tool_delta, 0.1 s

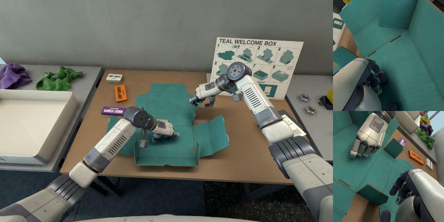R 160 569 474, -4 100 4, -100 -4 4, 18, tips 17 24 106, 17 70 106, 6 44 73, -10 40 65, -21 39 59. L -6 667 349, 0 100 1, -99 1 -16, 28, tips 16 -17 107, 16 -76 107, 6 -43 74, -10 -40 66, -22 -39 60. Base. Head 0 52. Camera 666, 0 79 62, 100 0 0

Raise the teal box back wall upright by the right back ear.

R495529516505496498502t500498500i499502501m500500501r500500501l500500501 L502501514499501500505t501503500i499494503m500500499r500500500l500500500 B500500500
